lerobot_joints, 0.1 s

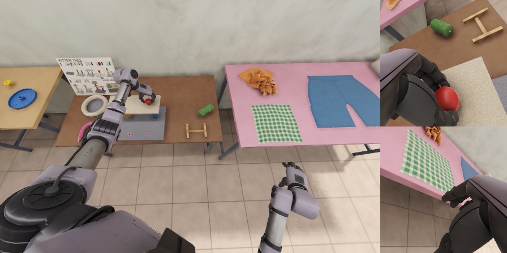R joints -8 20 112 5 -58 5, 469 -391 918, 16 -19 -97, 99 4 15, 96, tips 15 -12 123, 26 105 124, 5 106 125, -16 106 122, -40 102 103. L joints 32 35 59 55 -86 -62, 517 514 907, -17 9 -98, -68 71 18, 34, tips 16 -23 124, 23 -72 125, 5 -72 125, -12 -42 56, -28 -40 51. Torso joints 540. Base. Head 28 67. Camera 212 27 1629, 35 19 -92, 47 -88 0
{"right_j1.pos": -7.9, "right_j2.pos": 20.0, "right_j3.pos": 111.8, "right_j4.pos": 5.0, "right_j5.pos": -58.0, "right_j6.pos": 5.0, "right_grip.pos": 100, "right_thumb_x.pos": 15.0, "right_thumb_y.pos": -12.1, "right_thumb_z.pos": 123.0, "right_index_x.pos": 25.9, "right_index_y.pos": 105.5, "right_index_z.pos": 124.4, "right_middle_x.pos": 5.0, "right_middle_y.pos": 106.4, "right_middle_z.pos": 125.3, "right_ring_x.pos": -16.1, "right_ring_y.pos": 106.2, "right_ring_z.pos": 121.7, "right_little_x.pos": -39.7, "right_little_y.pos": 102.1, "right_little_z.pos": 103.2, "left_j1.pos": 31.7, "left_j2.pos": 35.3, "left_j3.pos": 59.4, "left_j4.pos": 54.7, "left_j5.pos": -86.3, "left_j6.pos": -61.7, "left_grip.pos": 35, "left_thumb_x.pos": 16.1, "left_thumb_y.pos": -23.0, "left_thumb_z.pos": 124.2, "left_index_x.pos": 22.7, "left_index_y.pos": -71.9, "left_index_z.pos": 125.3, "left_middle_x.pos": 5.0, "left_middle_y.pos": -71.5, "left_middle_z.pos": 125.4, "left_ring_x.pos": -11.7, "left_ring_y.pos": -42.3, "left_ring_z.pos": 56.1, "left_little_x.pos": -27.6, "left_little_y.pos": -39.7, "left_little_z.pos": 51.1, "t1.pos": 539.9, "forward.pos": 0.0, "left.pos": 0.0, "turn_left.pos": 0.0, "pan.pos": 28.1, "tilt.pos": 66.6}

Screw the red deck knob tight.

{"right_j1.pos": -7.9, "right_j2.pos": 19.9, "right_j3.pos": 111.9, "right_j4.pos": 5.0, "right_j5.pos": -58.0, "right_j6.pos": 5.0, "right_grip.pos": 100, "right_thumb_x.pos": 15.0, "right_thumb_y.pos": -12.0, "right_thumb_z.pos": 123.1, "right_index_x.pos": 25.9, "right_index_y.pos": 105.4, "right_index_z.pos": 124.4, "right_middle_x.pos": 5.0, "right_middle_y.pos": 106.3, "right_middle_z.pos": 125.3, "right_ring_x.pos": -16.1, "right_ring_y.pos": 106.2, "right_ring_z.pos": 121.8, "right_little_x.pos": -39.7, "right_little_y.pos": 102.0, "right_little_z.pos": 103.2, "left_j1.pos": 40.4, "left_j2.pos": 33.1, "left_j3.pos": 47.0, "left_j4.pos": 51.8, "left_j5.pos": -93.4, "left_j6.pos": -82.9, "left_grip.pos": 20, "left_thumb_x.pos": 16.6, "left_thumb_y.pos": -42.1, "left_thumb_z.pos": 118.5, "left_index_x.pos": 21.7, "left_index_y.pos": -60.2, "left_index_z.pos": 122.7, "left_middle_x.pos": 5.0, "left_middle_y.pos": -61.1, "left_middle_z.pos": 121.5, "left_ring_x.pos": -11.5, "left_ring_y.pos": -41.5, "left_ring_z.pos": 56.5, "left_little_x.pos": -27.4, "left_little_y.pos": -39.8, "left_little_z.pos": 51.1, "t1.pos": 539.8, "forward.pos": 0.0, "left.pos": 0.1, "turn_left.pos": 0.0, "pan.pos": 28.1, "tilt.pos": 66.6}
